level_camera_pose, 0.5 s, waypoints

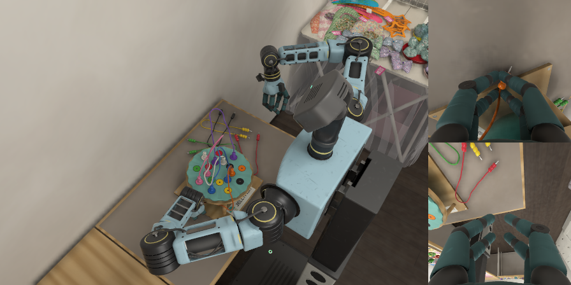R 252 1134 1054, 22 94 -27, 78 0 63, 14, tips 18 -15 131, 19 15 131, -19 15 131, -19 -15 131. L -70 1335 716, 1 94 34, -58 -27 77, 0, tips 19 4 132, 19 -7 133, -19 -8 132, -19 8 133. Base. Camera 1360, 0 79 61, 100 0 0
R563783513522594473578500563014t500500500i500500500m500500500r500500500 L482834429501594534442473577000t500500500i500500500m500500500r500500500 B500500500

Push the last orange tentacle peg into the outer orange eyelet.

Ri500500499m500500499r500500499 L478809422503593536428477566000t500477485i500535476m500533478r500464476
